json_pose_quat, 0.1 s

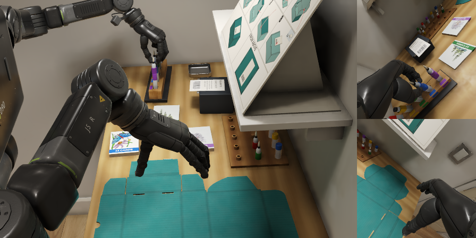R 407 -199 262, 0 0 -100, 100 0 0, 96, tips 15 -12 123, 21 106 124, 4 106 125, -13 107 122, -28 104 102. L 403 569 125, 0 0 -100, -93 38 0, 8, tips 15 -35 124, 24 -58 125, 6 -58 124, -10 -42 57, -21 -41 52. Base. Camera 384 -881 807, 5 84 -54, 99 -9 -5
{"right": {"position": [0.407, -0.199, 0.262], "rotation": [0.001, 0.707, 0.707, 0.002], "gripper": 0.096, "thumb": [0.015, -0.012, 0.123], "index": [0.021, 0.106, 0.124], "middle": [0.004, 0.106, 0.125], "ring": [-0.013, 0.107, 0.122], "little": [-0.028, 0.104, 0.102]}, "left": {"position": [0.403, 0.569, 0.125], "rotation": [0.000, -0.557, 0.830, 0.003], "gripper": 0.008, "thumb": [0.015, -0.035, 0.124], "index": [0.024, -0.058, 0.125], "middle": [0.006, -0.058, 0.124], "ring": [-0.010, -0.042, 0.057], "little": [-0.021, -0.041, 0.052]}, "base": [0.000, 0.000, 0.000]}

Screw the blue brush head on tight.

{"left": {"position": [0.403, 0.571, 0.125], "rotation": [0.001, -0.396, 0.918, 0.002], "gripper": 0.000, "thumb": [0.016, -0.052, 0.118], "index": [0.022, -0.048, 0.122], "middle": [0.006, -0.052, 0.121], "ring": [-0.011, -0.043, 0.056], "little": [-0.021, -0.042, 0.051]}}
